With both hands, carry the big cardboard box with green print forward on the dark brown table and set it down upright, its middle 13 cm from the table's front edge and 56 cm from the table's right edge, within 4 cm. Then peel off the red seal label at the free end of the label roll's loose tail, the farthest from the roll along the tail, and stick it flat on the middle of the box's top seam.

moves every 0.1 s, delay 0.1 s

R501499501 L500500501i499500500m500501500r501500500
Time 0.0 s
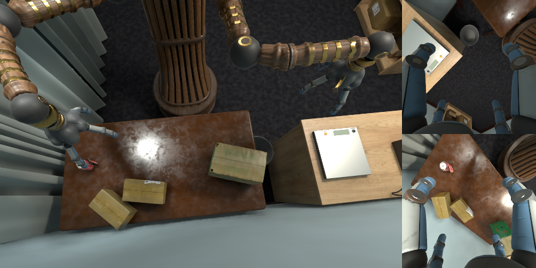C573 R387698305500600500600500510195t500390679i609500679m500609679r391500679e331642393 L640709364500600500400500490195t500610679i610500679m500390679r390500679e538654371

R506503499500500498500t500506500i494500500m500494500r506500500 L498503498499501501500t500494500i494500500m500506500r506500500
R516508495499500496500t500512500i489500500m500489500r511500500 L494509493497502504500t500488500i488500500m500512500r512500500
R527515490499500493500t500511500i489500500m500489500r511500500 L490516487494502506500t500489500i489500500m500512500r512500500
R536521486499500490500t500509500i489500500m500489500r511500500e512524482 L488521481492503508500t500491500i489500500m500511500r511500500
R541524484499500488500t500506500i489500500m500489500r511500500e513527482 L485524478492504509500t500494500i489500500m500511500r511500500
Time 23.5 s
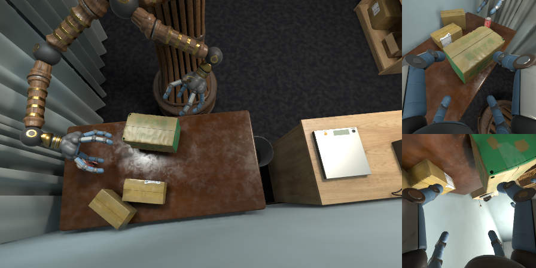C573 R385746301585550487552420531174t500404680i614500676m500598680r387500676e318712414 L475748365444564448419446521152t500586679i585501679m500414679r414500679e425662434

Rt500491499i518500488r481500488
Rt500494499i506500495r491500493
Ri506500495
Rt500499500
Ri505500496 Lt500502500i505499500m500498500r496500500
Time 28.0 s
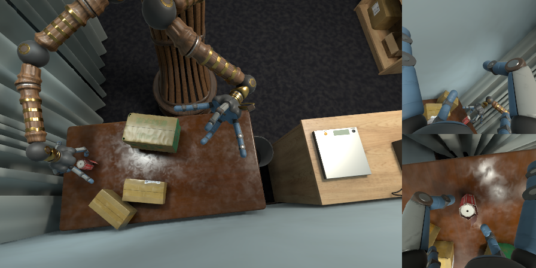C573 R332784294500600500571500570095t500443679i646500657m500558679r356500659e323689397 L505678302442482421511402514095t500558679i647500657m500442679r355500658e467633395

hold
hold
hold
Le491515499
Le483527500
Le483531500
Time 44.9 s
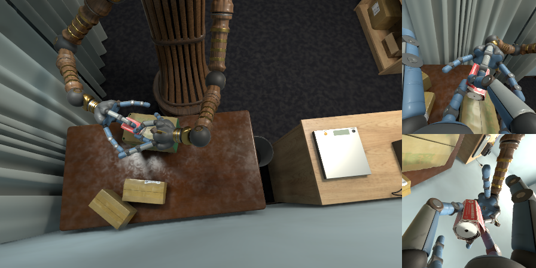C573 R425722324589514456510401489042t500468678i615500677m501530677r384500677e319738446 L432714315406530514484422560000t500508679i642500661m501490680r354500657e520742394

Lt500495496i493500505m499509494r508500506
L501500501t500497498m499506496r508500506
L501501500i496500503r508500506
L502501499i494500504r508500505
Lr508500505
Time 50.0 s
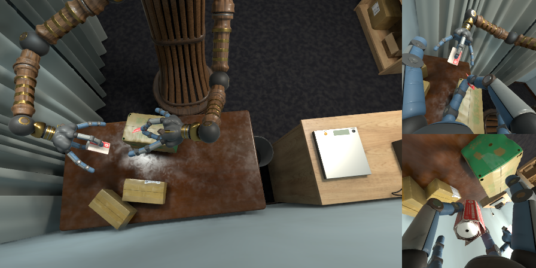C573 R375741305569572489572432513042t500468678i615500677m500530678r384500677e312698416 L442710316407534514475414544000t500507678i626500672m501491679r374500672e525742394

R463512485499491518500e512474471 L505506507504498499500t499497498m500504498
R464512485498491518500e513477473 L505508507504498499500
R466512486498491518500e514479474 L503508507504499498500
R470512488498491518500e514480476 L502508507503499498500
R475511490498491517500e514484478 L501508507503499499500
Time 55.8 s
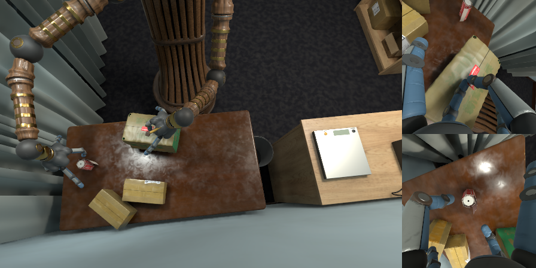C573 R334769293500600500585500552099t500441679i646500658m500559678r355500658e322681396 L438757332442581503420442518000t500507678i623500674m502491679r376500673e521756407

L497499503492501483500t499497498m501505497
L497498503492500483500t499497498i501500499m500504497r500500499
L497499503492500483500t499497498m500504498r498500499
L498499503492500483500t499497498i502500498
L498499503492499484500t499497499i502500499r498500499
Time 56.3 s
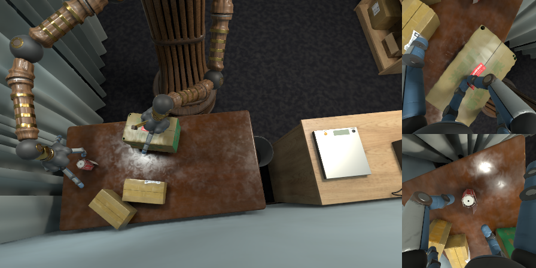C573 R334769293500600500585500552099t500441679i646500658m500559678r355500658e322681396 L437757332470595490407473525000t500507678i624500673m502491679r375500673e517750401

L498499503493499486500e495487489
L500500503496499491500
L501499501
hold
hold
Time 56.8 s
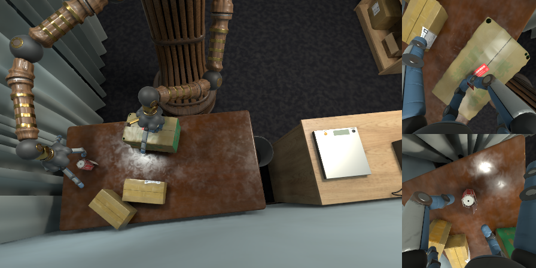C573 R334769293500600500585500552099t500441679i646500658m500559678r355500658e322681396 L436757332483597483404488525000t500507678i626500672m502491679r375500672e516747399

hold
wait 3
L500500501
hold
hold
hold
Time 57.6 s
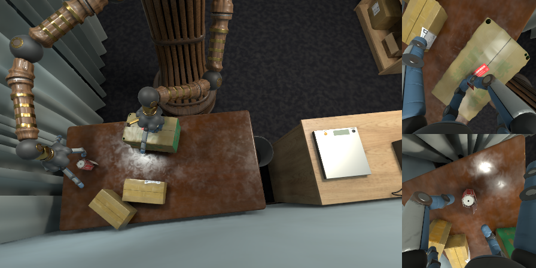C573 R334769293500600500585500552099t500441679i646500658m500559678r355500658e322681396 L436758332483597483404488525000t500507678i626500672m502491679r375500672e515747399

L501499503500495500500e502498498
L501499505500490500500e504497497
L501498506499487500500t499496498m500506497e505496496
L501498506500488499500t499497498m500505498e506493494
L499499504500492497500t500499499m500502499e505486488
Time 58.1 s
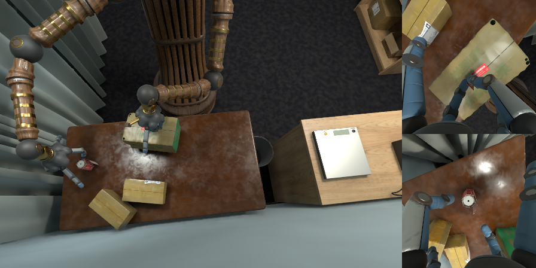C573 R334769293500600500585500552099t500441679i646500658m500559678r355500658e322681396 L436757334486597480401488511000t500507678i626500672m502491679r375500672e518746398

L496499502500496494500t500501500m500499500e505480482
L496500501500499493500t500501500m500498500e503477481
L497501501500499493500m500499500e501477482
L496501501500499493500m500499500e499477484
L496501502500499493500t500503500m500497500e497477485
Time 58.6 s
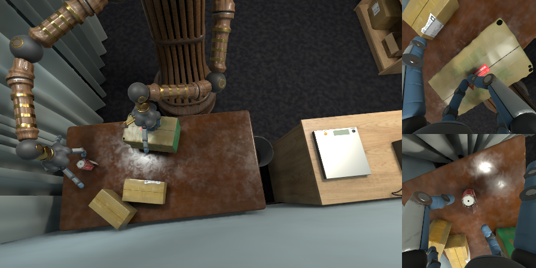C573 R334769293500600500585500552099t500441679i646500658m500559678r355500658e322681396 L434758334499598479400500504000t500508678i626500672m502489679r375500672e519735389

L496501501500498493500t500509500i507500496m499491499r493500496e495477486
L497503501500498494500t500512500i513500491m499486499r487500491e494480489
L498503501500499496500t500510501i515500489m498486499r485500490
L500504501500500499500i513500490m499489500r487500491
L501505502t500503501m499493501r491500493
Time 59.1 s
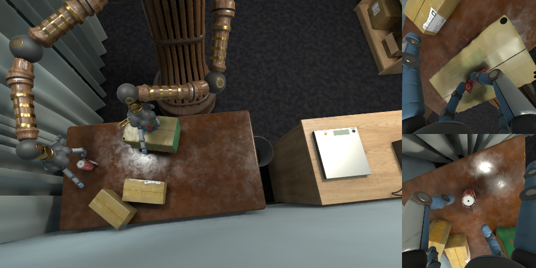C573 R334769293500600500585500552099t500441679i646500658m500559678r355500658e322681396 L433760334510597479401511502024t500520678i639500663m500476678r361500663e517728385

L502505501t500499500i505500496m500501500
Lt500496498i498500502m500509497r501500500
Lt500493497i492500506m500515494r504500504
Li492500506m500512495r507500506
Lt500500501i492500506m499503499
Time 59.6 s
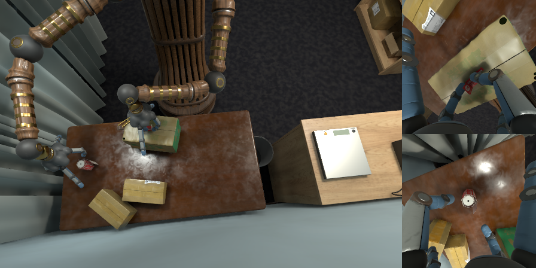C573 R334769294500600500585500552099t500441679i646500658m500559678r355500658e322681396 L432761334509597479400510502013t500515675i639500663m500482675r361500664e518728385

Li492500505r503500502
R501498502 Lt500503502i492500505m500499501
Li494500504
L502501502t500504502i502500499m500499501r496500497
R501499501 L503501502t500509503i510500493m500496502r492500494
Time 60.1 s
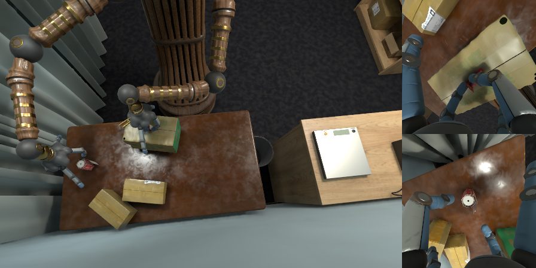C573 R334769294500600500585500552099t500441679i646500658m500559678r355500658e322681397 L433761334509597479401510502012t500513675i629500670m500481676r365500667e518728385

L504500501t500513504i516500488m500492503r490500492
L504501501m500494503r492500493
L504501501t500516504m501490502
L504501501t500514504m502494501r498500498
L504501501t500519505m502489501r498500498
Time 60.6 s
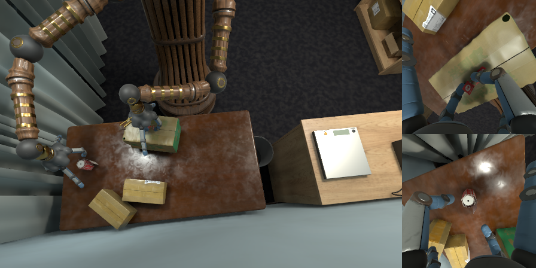C573 R334769294500600500585500552099t500441679i646500658m500559678r355500658e322681396 L435761334509597479401510502027t500521675i645500658m498474679r356500659e519729385

Lt500518506m503491501
L503500501t500521506m503488500r497500497
L502501501t500520506
Lt500516505m500497500
Lm499503500
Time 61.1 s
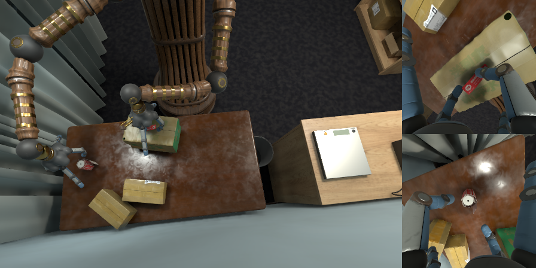C573 R334769294500600500585500552099t500441679i646500658m500559678r355500658e322681396 L436760334509597479400509502054t500536678i645500658m501462679r356500660e520729385

Lt500510504m499505500
Lt500509504
Lt500508504
hold
L501501501t500507504e499495497
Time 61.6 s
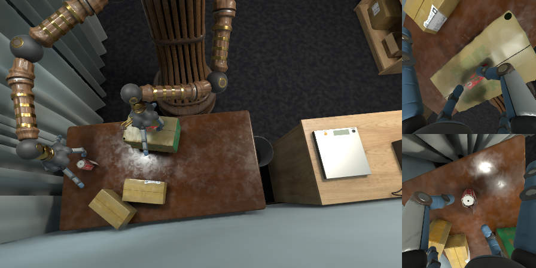C573 R334769294500600500585500552099t500441679i646500658m500559678r355500658e322681396 L436760334508597479400509502050t500536679i645500658m500467679r356500660e520729385

L501498501t500506504e500492495
L499495502503499501500t500505503e497492495
L496493503507497503500t500503502e494491495
L494494504511496505500t500498499e491492496
L493496504512495506500t500493497e490495498
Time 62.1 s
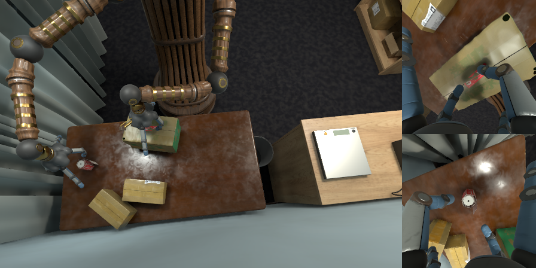C573 R334769293500600500585500552099t500441679i646500658m500559678r355500658e322681397 L434758335506599486400506500054t500541683i645500658m500467679r356500660e519726383

L495502504510496505500t500493497
L497507503506497504500t500495498
L499507502503498502500
L500505501501500501500
L501503501
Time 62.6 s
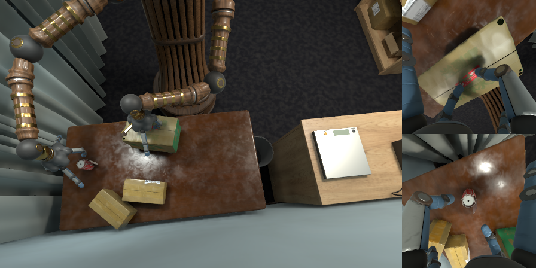C573 R334769294500600500585500552099t500441679i646500658m500559678r355500658e322681397 L432760336500600500400500494046t500533679i645500658m500467679r356500660e517727384

L501503501
hold
L501503502
hold
hold
hold
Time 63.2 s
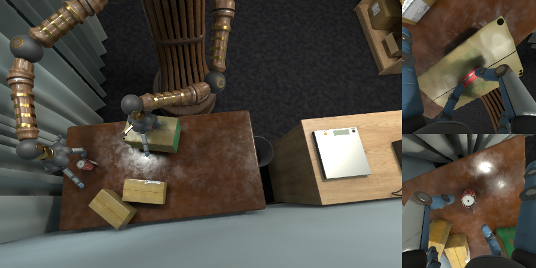C573 R334769294500600500585500552099t500441679i646500658m500559678r355500658e322682396 L431761336500600500400500495046t500533679i645500658m500467679r356500660e517727384

L501492501t500506500m500494501
L501479501t500513499m500487500e499484492
L501463501t500512500e504468484
L502454502t500507500m500493500e506458480
L502456502t500501500e504461483
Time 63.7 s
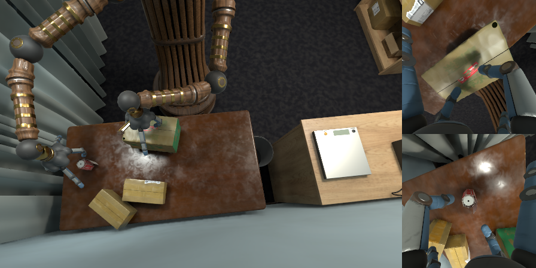C573 R334769294500600500585500552099t500441679i646500658m500559678r355500658e322681397 L432747336500600500400500495070t500545679i645500658m500456679r356500660e519716379

L501463501e502466487
L501472501e500474491
L501480501e499481494
L501490501e499490497
L501496501
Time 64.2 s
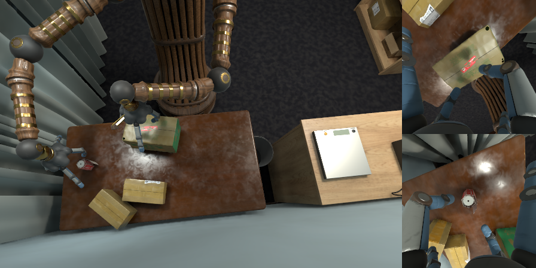C573 R334769294500600500585500552099t500441679i646500658m500559678r355500658e322681397 L431734336500600500400500495070t500545679i645500658m500455679r356500660e521704374

hold
hold
hold
hold
hold
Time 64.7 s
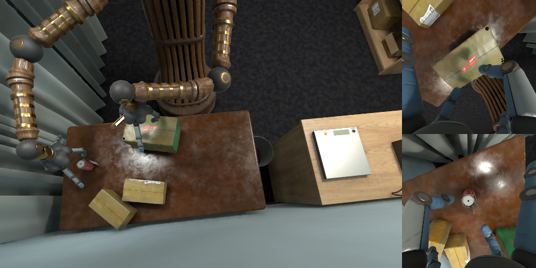C573 R334769294500600500585500552099t500441679i646500658m500559678r355500658e322681397 L431734336500600500400500495070t500545679i645500658m500455679r356500660e520704374

hold
hold
hold
hold
hold
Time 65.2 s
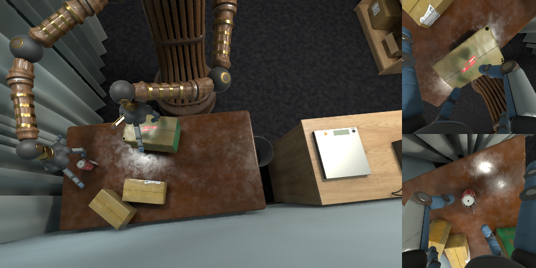C573 R334769294500600500585500552099t500441679i646500658m500559678r355500658e322681397 L431734336500600500400500495070t500545679i645500658m500455679r356500660e520704374

done
